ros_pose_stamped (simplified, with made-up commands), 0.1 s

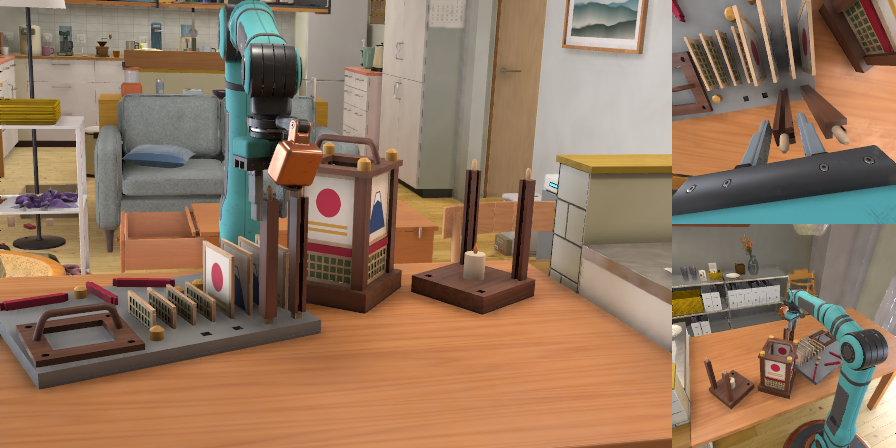R 621 -173 215, 0 0 -100, -15 99 0, 36. Camera 1846 -696 519, -86 45 -24, 46 89 3
pose: {position: {x: 0.6211, y: -0.1734, z: 0.2145}, orientation: {x: -0.074, y: 0.997, z: 0.000, w: 0.001}}
gripper: {position: 0.0359}

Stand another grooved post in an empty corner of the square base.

pose: {position: {x: 0.6214, y: -0.1727, z: 0.2143}, orientation: {x: -0.074, y: 0.997, z: 0.000, w: 0.001}}
gripper: {position: 0.0000}
